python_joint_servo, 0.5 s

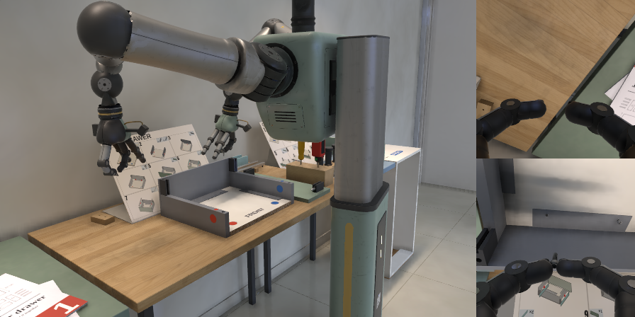R joints 120 37 -125 135 -60 -6 93, 427 -156 184, 20 5 -98, 0 100 5, 3, tips 0 -12 129, 23 97 134, 0 9 131, -23 101 130. L joints 129 66 -126 122 -82 13 67, 432 360 240, 1 -1 -100, -27 96 -1, 16, tips 0 18 129, 23 -103 129, 0 -16 130, -23 -103 129. Torso joints 754. Base. Camera -362 1074 521, 49 -84 -24, -86 -50 -4
right.servo_j([2.087, 0.638, -2.186, 2.349, -1.040, -0.105, 1.617])
right.gripper.move(0.003)
right.move_thumb(0.000, -0.012, 0.129)
right.move_index(0.023, 0.097, 0.134)
right.move_middle(0.000, 0.009, 0.131)
right.move_ring(-0.023, 0.101, 0.130)
left.servo_j([2.259, 1.158, -2.203, 2.124, -1.431, 0.219, 1.173])
left.gripper.move(0.016)
left.move_thumb(0.000, 0.018, 0.129)
left.move_index(0.023, -0.103, 0.129)
left.move_middle(0.000, -0.016, 0.130)
left.move_ring(-0.023, -0.103, 0.129)
torso.move(0.754)
base.move(0.000, 0.000, 0.000)

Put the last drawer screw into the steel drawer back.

right.servo_j([1.842, 0.612, -2.208, 2.246, -0.995, -0.309, 1.530])
right.gripper.move(0.000)
right.move_thumb(0.000, -0.007, 0.126)
right.move_middle(0.000, 0.001, 0.127)
right.move_ring(-0.023, 0.102, 0.130)
left.servo_j([2.258, 1.159, -2.204, 2.124, -1.430, 0.218, 1.173])
left.gripper.move(0.017)
